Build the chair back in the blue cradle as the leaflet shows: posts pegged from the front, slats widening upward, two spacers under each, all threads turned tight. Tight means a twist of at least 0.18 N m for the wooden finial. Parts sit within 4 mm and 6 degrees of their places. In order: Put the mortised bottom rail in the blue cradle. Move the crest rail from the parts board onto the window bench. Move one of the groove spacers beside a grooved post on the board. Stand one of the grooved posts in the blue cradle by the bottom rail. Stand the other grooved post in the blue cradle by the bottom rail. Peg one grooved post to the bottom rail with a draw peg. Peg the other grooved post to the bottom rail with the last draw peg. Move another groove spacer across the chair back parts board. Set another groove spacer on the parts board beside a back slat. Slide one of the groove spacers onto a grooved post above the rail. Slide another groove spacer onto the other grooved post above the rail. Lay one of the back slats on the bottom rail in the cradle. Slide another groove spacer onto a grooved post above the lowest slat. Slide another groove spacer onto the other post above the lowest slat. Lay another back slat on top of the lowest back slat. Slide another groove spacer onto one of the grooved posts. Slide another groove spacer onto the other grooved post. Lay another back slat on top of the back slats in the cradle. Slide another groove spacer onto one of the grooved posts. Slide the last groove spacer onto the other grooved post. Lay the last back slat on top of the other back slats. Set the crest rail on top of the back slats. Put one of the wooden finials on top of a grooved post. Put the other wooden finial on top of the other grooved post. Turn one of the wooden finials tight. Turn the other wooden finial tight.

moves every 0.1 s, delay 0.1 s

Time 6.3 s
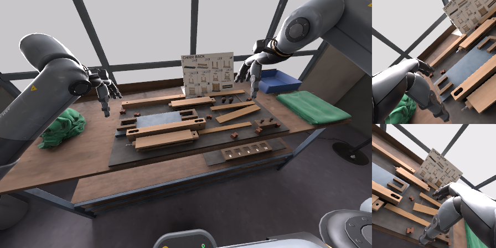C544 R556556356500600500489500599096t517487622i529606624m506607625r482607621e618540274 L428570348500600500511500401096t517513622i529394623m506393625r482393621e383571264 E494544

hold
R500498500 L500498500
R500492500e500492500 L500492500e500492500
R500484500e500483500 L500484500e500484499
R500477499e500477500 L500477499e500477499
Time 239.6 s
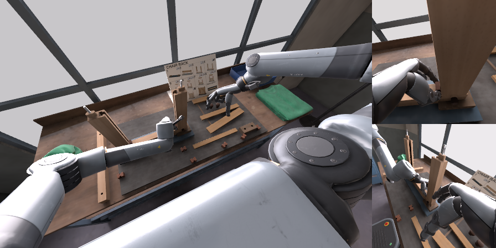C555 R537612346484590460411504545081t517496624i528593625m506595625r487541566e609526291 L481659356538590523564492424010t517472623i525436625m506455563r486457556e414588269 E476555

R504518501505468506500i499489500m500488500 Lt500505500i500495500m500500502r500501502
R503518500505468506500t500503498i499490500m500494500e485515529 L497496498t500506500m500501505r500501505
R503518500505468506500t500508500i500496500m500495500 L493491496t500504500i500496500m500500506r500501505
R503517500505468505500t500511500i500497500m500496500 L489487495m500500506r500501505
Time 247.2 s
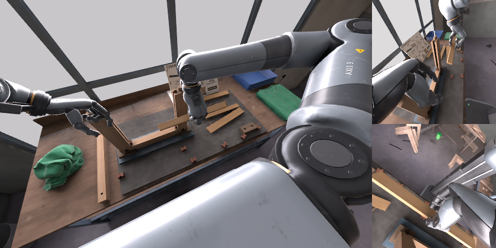C555 R509603333488595530540533414022t517523624i525561625m506561625r486543556e586532321 L428585304533590471446492416018t517478623i526430625m506456575r487459567e376527214 E476555

R467454503508499503500 L474474474499522500500
R466454503508499503500e478483508 L481479480499516500500
R465456504509499504500e475481507 L488486488499510500500
R463459505509500504500 L495494495
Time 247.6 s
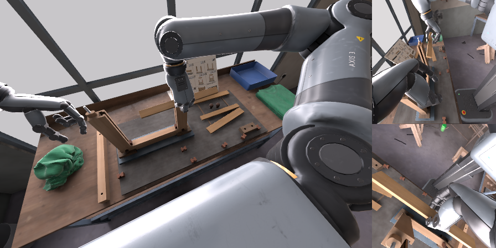C555 R495584334483590541539544419022t517523624i525561625m506561625r486543556e578527324 L418575293523590463425493434018t517478623i526430625m506456575r487459567e377526210 E476555

R460465507510500504500
R456472508512499504500
R453484507513499505500
R452499506513499505500
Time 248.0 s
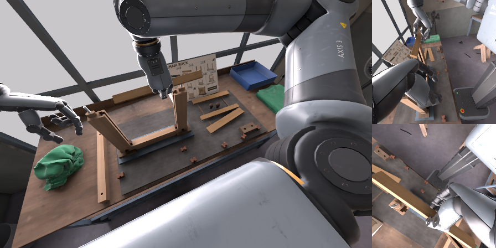C555 R477570338478581555537559428022t517523624i525561625m506561625r486543556e564521328 L417574293522590462424492436018t517478623i526430625m506456575r487459567e377526210 E476555

R455516505513499505500e465503506
R461531503512499505500
R470535501510499504500
R481530500507499503500
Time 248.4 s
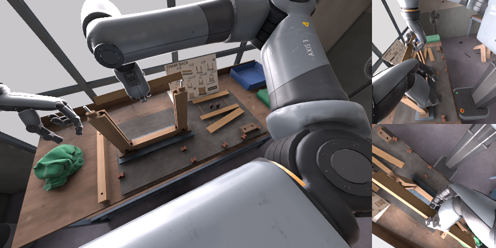C555 R458577340473569567533572439022t517523624i525562625m506561625r486543556e548522331 L417574293522590462424492436018t517478623i526430625m506456575r487459567e377526210 E476555

R490520500504499502500
R497510499502499502500
hold
hold
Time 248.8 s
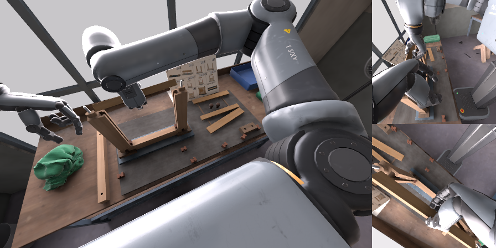C555 R454584340470564571531576444022t517523624i525562625m506561625r486543556e543526332 L417574293523590462424492436018t517478623i526430625m506456575r487459567e377526210 E476555

hold
hold
R500503502499500498500
R499506503499500497500
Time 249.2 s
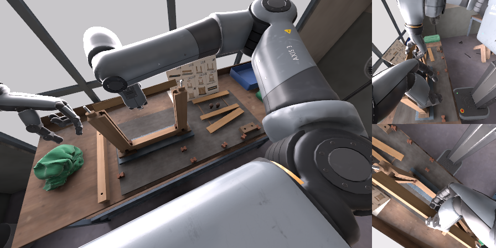C555 R454584340470564570532576444022t517523624i525562625m506561625r486543556e543526332 L417574293523590462424492436018t517478623i526430625m506456575r487459567e377526210 E476555

R499511502
R499512501500500499500
R497508499
R496503498500500501500
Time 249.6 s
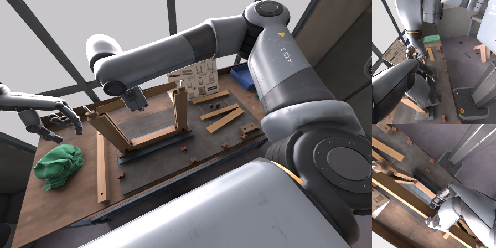C555 R453589341472566570534575443022t517523624i525562625m506561625r486543556e541528332 L417574293523590462424492436018t517478623i526430625m506456575r487459567e377526210 E476555

R498503497499500502500
R500504497498501503500
R502505498499501504500
R502505499502501504500
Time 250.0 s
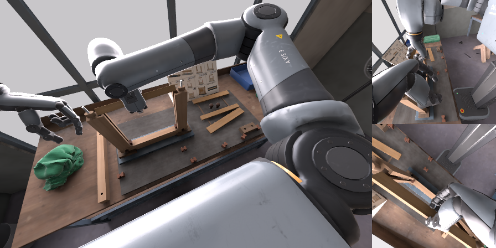C555 R452590340470566569531575441022t517523624i525562625m506561625r486543556e541529333 L417574293523590462424492436018t517478623i526430625m506456575r487459567e377526210 E476555

R502504499508501505500
R502503499514500506500
R502503498516500507500e506498500
R503504499517500508500
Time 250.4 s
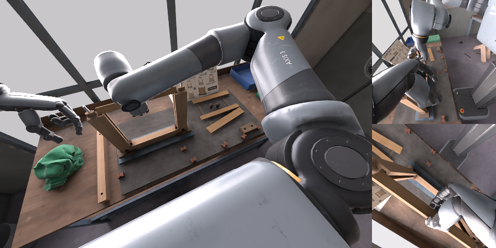C555 R453592340466553578524585452022t517523624i525562625m506561625r486543556e544530333 L417574293523590462424492436018t517478623i526430625m506456575r487459567e377526210 E476555

R502504499517500508500
R501505498517500508500
R501506497517499507500
R501507497517499507500
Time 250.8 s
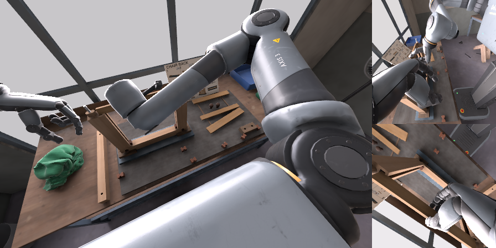C555 R454593339461528588512596475022t517523624i525562625m506561625r486543556e544532333 L417574293523590462424492436018t517478623i526430625m506456575r487459567e377526210 E476555

R501508497514500507500
R501507497511500505500
R501504499507500503500
hold
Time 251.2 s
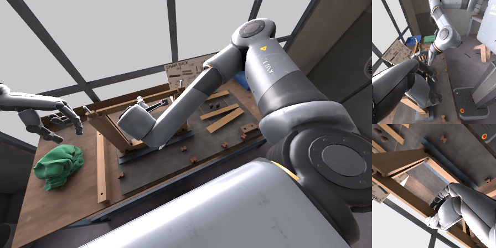C555 R454595338460507591504600494022t517523624i525562625m506561625r486543556e542536334 L417574293523590462424492436018t517478623i526430625m506456575r487459567e377526210 E476555

hold
hold
R500507500
R500516500
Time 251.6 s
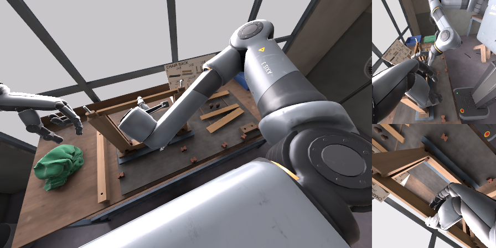C555 R454595338459506591503600495022t517523624i525562625m506561625r486543556e541537334 L417574293523590462424492436018t517478623i526430625m506456575r487459567e377526210 E476555

R500526500501500500500
R500533500
R501538500
R501539500501500500500e490520499 Le500499500
